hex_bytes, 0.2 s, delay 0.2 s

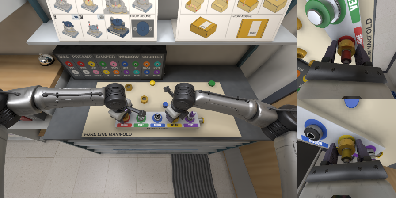R 126 528 228, 0 100 0, 80 0 60, 52. L -119 530 228, 0 100 0, -49 0 -87, 52. Base. Head 0 59. Camera 606, 0 85 52, 100 0 0

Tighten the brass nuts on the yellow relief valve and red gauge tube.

7FC7FE7FC8037FD2A571D8027FF8018027FE2A8738800800800800800
